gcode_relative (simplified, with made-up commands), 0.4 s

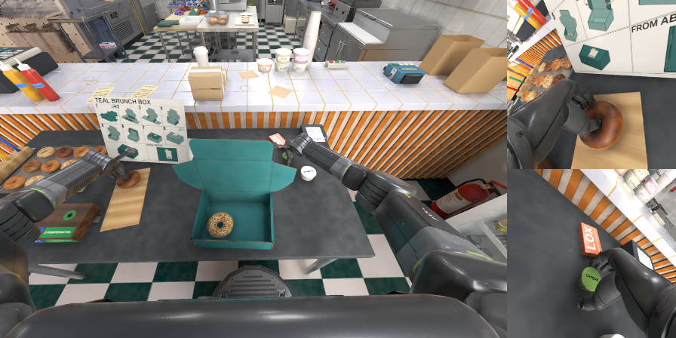R 653 -186 20, 5 -1 -100, 100 -5 5, 75, tips 15 2 124, 21 91 126, 4 92 125, -12 93 122, -27 94 108. L 546 580 24, 1 1 -100, -74 -67 -2, 27, tips 16 -25 124, 21 -68 125, 4 -67 126, -12 -63 121, -27 -65 109. Base. Head -1 51. Camera 70 0 656, 62 -1 -78, -2 -100 0

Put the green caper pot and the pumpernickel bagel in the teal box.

T1 G91 G1 X-0.3 Y-0.1 Z0.7 A0.0 B0.0 C0.0 S65.0
T1 M100 (thumb) -0.1 4.5 0.3
T1 M100 (index) 0.0 -4.2 0.0
T1 M100 (middle) -0.1 -5.4 -0.6
T1 M100 (ring) 0.0 -5.2 0.0
T1 M100 (little) -0.1 -4.1 1.9
T2 G91 G1 X0.0 Y0.0 Z0.0 A0.0 B0.0 C0.0 S12.6
